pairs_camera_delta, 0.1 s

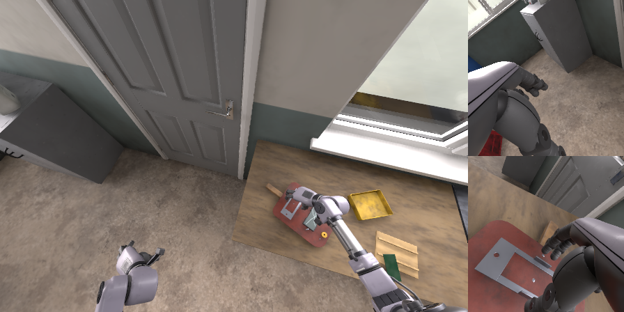R 306 231 889, 0 45 89, -76 -57 29, 70, tips 15 4 124, 24 89 125, 5 89 125, -12 41 60, -27 39 54. L -348 368 681, -5 35 94, 92 39 -10, 96, tips 15 12 123, 26 -105 124, 5 -106 125, -16 -106 122, -40 -102 103. Base. Head -15 63. Camera 953, 0 -45 -89

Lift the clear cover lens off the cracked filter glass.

R: position x=+16 y=+2 z=-25 rotation rx=+0.0 ry=+0.0 rz=+0.0 grip=+1 thumb thumb_x=+0 thumb_y=+0 thumb_z=+0 index index_x=+0 index_y=+1 index_z=+0 middle middle_x=+0 middle_y=+1 middle_z=+0 ring ring_x=+0 ring_y=-1 ring_z=+5 little little_x=+0 little_y=-1 little_z=+5 | L: position x=+0 y=+0 z=+0 | base forward=+0 left=+0 turn_left=+0.0
